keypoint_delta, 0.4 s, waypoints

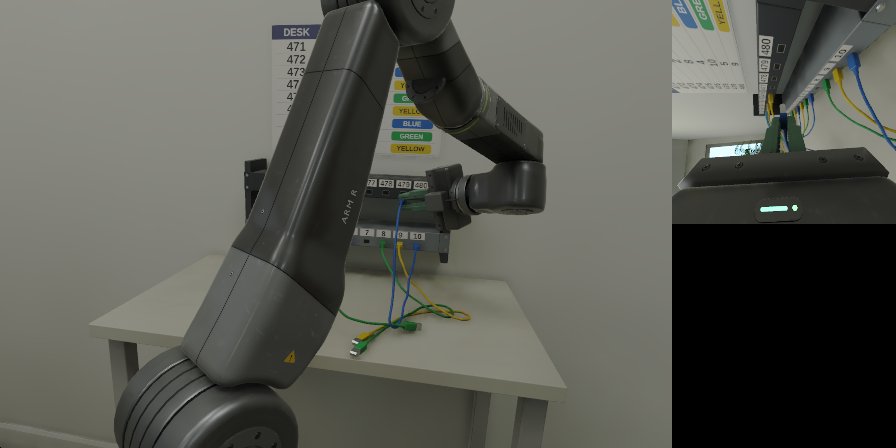R 144 130 801, -63 22 74, 25 97 -7, 10. Base. Camera 1144, 1 22 98, 100 -3 0

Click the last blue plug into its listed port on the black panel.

R486514540483465484470447488 B500500500
